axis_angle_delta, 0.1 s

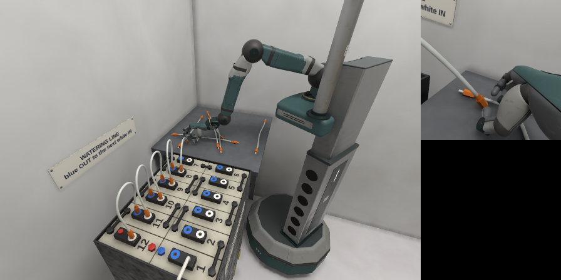R 437 518 866, 6 55 -83, 85 42 33, 15, tips 17 25 106, 17 68 108, 6 43 74. Base. Camera -427 950 1479, 70 -47 -54, -56 -83 -1

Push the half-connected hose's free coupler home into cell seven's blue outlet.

position: -0.4 1.1 -0.6; rotation: 0.93 0.09 0.36 1.2; gripper: 1.6; thumb: 0.0 0.0 0.0; index: 0.0 0.0 0.0; middle: 0.0 0.0 0.0
base: 0.0 0.0 0.0
